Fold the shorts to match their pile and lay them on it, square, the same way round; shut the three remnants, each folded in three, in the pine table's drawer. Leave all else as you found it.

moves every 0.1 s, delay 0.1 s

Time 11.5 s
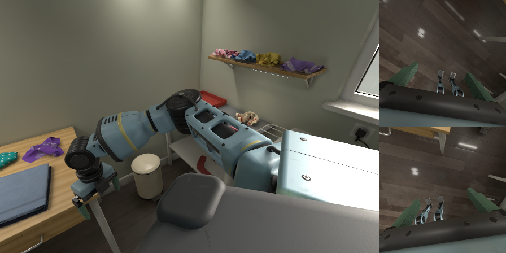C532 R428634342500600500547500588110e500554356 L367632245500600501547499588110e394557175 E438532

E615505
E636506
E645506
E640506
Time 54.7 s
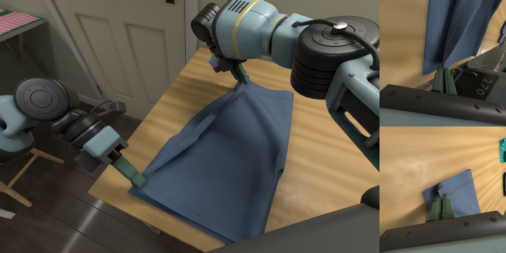C552 R547591367563576483566436461004e555539313 L475589283560571462560429462003e383559255 E486552

hold
hold
hold
hold
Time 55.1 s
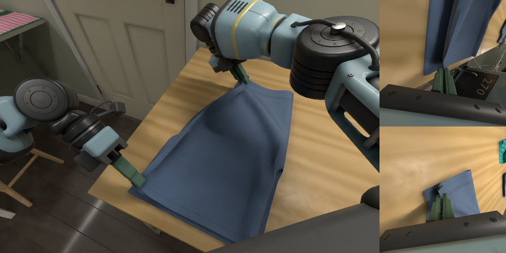C552 R547591367563576483566437460004e555539313 L476590283560571462560429462003e383559255 E486552

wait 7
R498504501 L497505501
R496507502 L494510501
R495509502500500499500 L492513502
R496507502 L493512502
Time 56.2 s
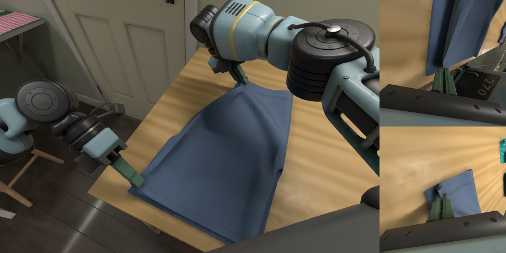C552 R546593368563576483566437460004e553540313 L474592283560571462560429462003e383560254 E486552

R497504501 L496507501
R499502501
hold
R500500500
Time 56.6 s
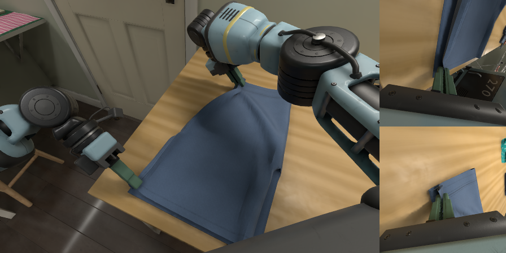C552 R545595368563576483566436460004e550542312 L473595284560571462560429462003e382562253 E486552

hold
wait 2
R500499500500500500518 L500500500499500500519
L500499500
R500498501 L499498500500500500500
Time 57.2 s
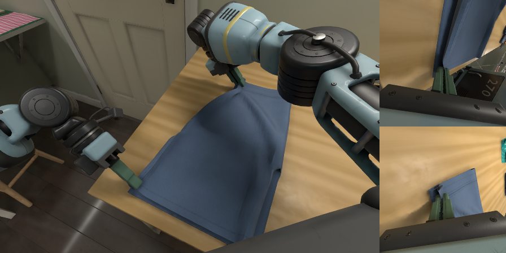C552 R545595368563576483566436460015e550542313 L473595284560571462560429462011e382562253 E486552

R499498501
R499498500 L500498500
R499498500 L499497500
R497494500501500502500 L496493502
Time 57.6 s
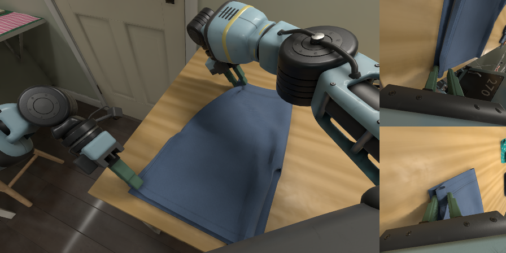C552 R544594368563576483566436460022e550542312 L472594284560571462560429462022e382561253 E486552

R494490500502499503504 L493490503500500500504
R493488501503499504500 L491488504
R492488501504500504505 L491487504500500500506
R492488500504500504500 L491487504
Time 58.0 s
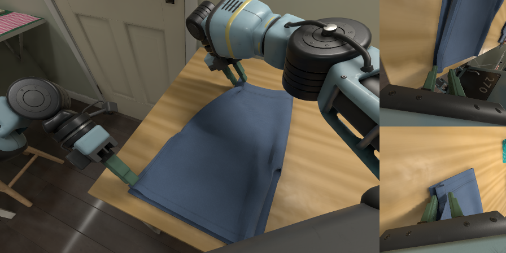C552 R542590369560579487569441459028e553538313 L469590285560571462560429462028e381559253 E486552

R493488500503499504505e508486500 L492488504501500501505
R497488497504498507500 L493487504503498506500
R501486493505498511506 L493486503506495511506
R503485490506498514500 L494485503507494513500
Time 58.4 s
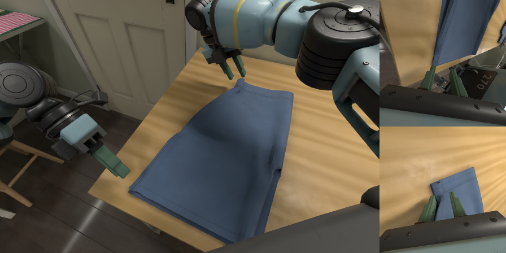C552 R540585368555583492573447457033e558533313 L466585286558573464563432462033e380556253 E486552

R503485489506498514505 L494485503507494514505e498475502
R502485490506497513500 L493486503507494514500e498474502
R502486491505497512500 L493486503507494513500
R501491494503499508500 L495491502504496508500
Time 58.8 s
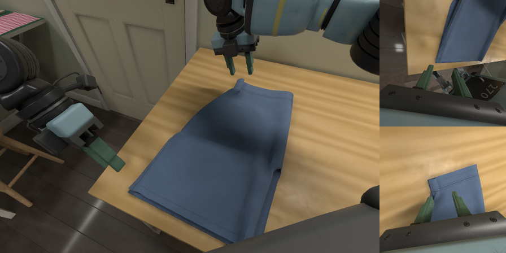C552 R541578363535593503585469456044e581526311 L463578288542588479580453462044e379543254 E486552

hold
hold
R500501500
hold
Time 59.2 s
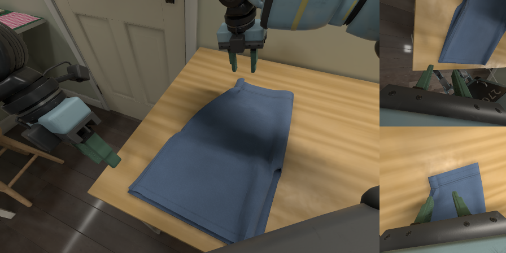C552 R541576362531595505586474456044e584525310 L462576288539591483583458463044e379542254 E486552

R503502500500500501485
R511513503501499508500
R521524505502498515476
R528530506502498518500e546517487
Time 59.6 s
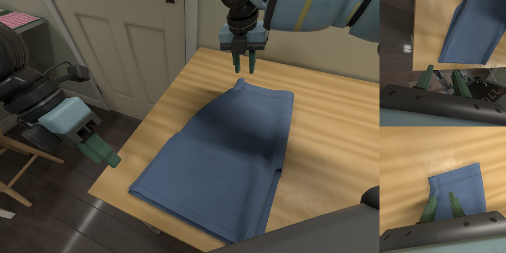C552 R543578363526596505587479456029e587527310 L462576288539590482582457463044e380542254 E486552

R525529506502498517500
R514523504501498511500
R502518503
R496515503
